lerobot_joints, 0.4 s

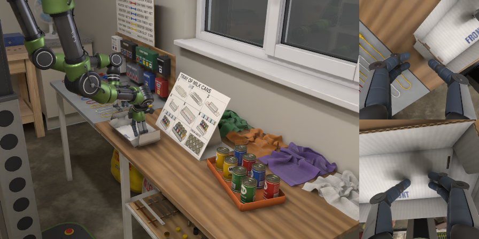R joints -10 5 66 42 -65 90, 463 -90 819, 1 -2 -100, -10 -99 2, 36, tips 0 -26 145, 12 26 147, -12 26 147. L joints -8 7 78 26 -100 37, 501 104 897, 28 -7 -96, -82 -53 -20, 37, tips 0 27 145, 12 -26 147, -12 -26 147. Torso joints 816. Base. Camera -440 -1438 1638, 59 69 -41, 76 -65 1
{"right_j1.pos": -10.0, "right_j2.pos": 4.9, "right_j3.pos": 66.5, "right_j4.pos": 41.5, "right_j5.pos": -65.2, "right_j6.pos": 89.8, "right_grip.pos": 28, "right_thumb_x.pos": 0.0, "right_thumb_y.pos": -26.3, "right_thumb_z.pos": 144.9, "right_index_x.pos": 11.5, "right_index_y.pos": 26.1, "right_index_z.pos": 146.6, "right_middle_x.pos": -11.5, "right_middle_y.pos": 26.4, "right_middle_z.pos": 146.8, "left_j1.pos": -8.4, "left_j2.pos": 7.3, "left_j3.pos": 77.7, "left_j4.pos": 26.5, "left_j5.pos": -100.2, "left_j6.pos": 37.1, "left_grip.pos": 29, "left_thumb_x.pos": 0.0, "left_thumb_y.pos": 27.4, "left_thumb_z.pos": 145.4, "left_index_x.pos": 11.5, "left_index_y.pos": -26.5, "left_index_z.pos": 146.8, "left_middle_x.pos": -11.5, "left_middle_y.pos": -26.0, "left_middle_z.pos": 146.5, "t1.pos": 816.4, "forward.pos": 0.0, "left.pos": 0.0, "turn_left.pos": 0.0}

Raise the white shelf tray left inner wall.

{"right_j1.pos": -11.0, "right_j2.pos": 5.8, "right_j3.pos": 62.7, "right_j4.pos": 40.6, "right_j5.pos": -62.8, "right_j6.pos": 89.7, "right_grip.pos": 47, "right_thumb_x.pos": 0.0, "right_thumb_y.pos": -50.8, "right_thumb_z.pos": 147.6, "right_index_x.pos": 11.5, "right_index_y.pos": 25.9, "right_index_z.pos": 146.8, "right_middle_x.pos": -11.5, "right_middle_y.pos": 24.4, "right_middle_z.pos": 146.8, "left_j1.pos": -6.3, "left_j2.pos": 12.6, "left_j3.pos": 63.2, "left_j4.pos": 38.6, "left_j5.pos": -92.0, "left_j6.pos": 55.5, "left_grip.pos": 30, "left_thumb_x.pos": 0.0, "left_thumb_y.pos": 29.1, "left_thumb_z.pos": 146.2, "left_index_x.pos": 11.5, "left_index_y.pos": -26.4, "left_index_z.pos": 146.8, "left_middle_x.pos": -11.5, "left_middle_y.pos": -26.3, "left_middle_z.pos": 146.6, "t1.pos": 814.7, "forward.pos": 0.0, "left.pos": 0.2, "turn_left.pos": 0.0}
